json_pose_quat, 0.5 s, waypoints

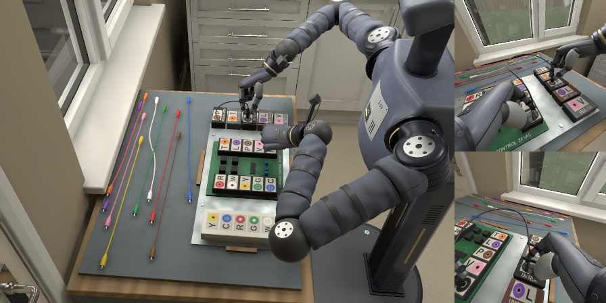R 452 -183 82, 2 48 -88, 100 -1 2, 0, tips 15 38 124, 17 59 127, 7 45 63, -10 42 56, -22 42 51. L 373 -61 77, 1 -54 -84, -99 11 -8, 0, tips 15 -39 123, 16 -60 127, 6 -45 63, -10 -43 56, -22 -41 51. Base. Camera 445 889 977, 5 -70 -71, -100 -8 1
{"right": {"position": [0.452, -0.183, 0.082], "rotation": [0.170, -0.686, -0.683, -0.183], "gripper": 0.000, "thumb": [0.015, 0.038, 0.124], "index": [0.017, 0.059, 0.127], "middle": [0.007, 0.045, 0.063], "ring": [-0.010, 0.042, 0.056], "little": [-0.022, 0.042, 0.051]}, "left": {"position": [0.373, -0.061, 0.077], "rotation": [0.179, 0.632, -0.722, 0.215], "gripper": 0.000, "thumb": [0.015, -0.039, 0.123], "index": [0.016, -0.060, 0.127], "middle": [0.006, -0.045, 0.063], "ring": [-0.010, -0.043, 0.056], "little": [-0.022, -0.041, 0.051]}, "base": [0.000, 0.000, 0.000]}

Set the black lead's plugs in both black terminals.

{"right": {"position": [0.452, -0.183, 0.079], "thumb": [0.019, 0.058, 0.116], "index": [0.019, 0.038, 0.119], "middle": [0.006, 0.045, 0.063], "ring": [-0.010, 0.043, 0.057]}, "left": {"position": [0.374, -0.061, 0.074], "thumb": [0.016, -0.055, 0.117], "index": [0.018, -0.042, 0.121], "ring": [-0.010, -0.043, 0.055], "little": [-0.021, -0.041, 0.052]}}
